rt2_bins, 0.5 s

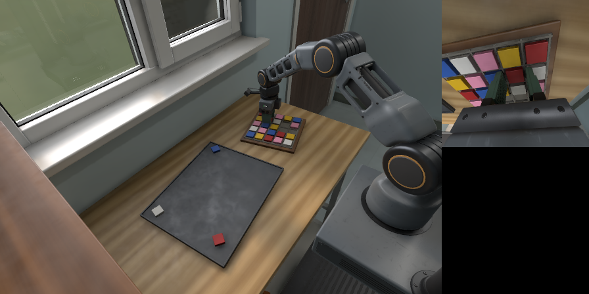R 586 -216 38, 0 0 -100, 28 -96 0, 37. Base. Camera 106 545 689, 54 -51 -67, -75 -66 -9

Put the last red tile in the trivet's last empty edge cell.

0 123 141 152 128 128 121 154 128 128 128
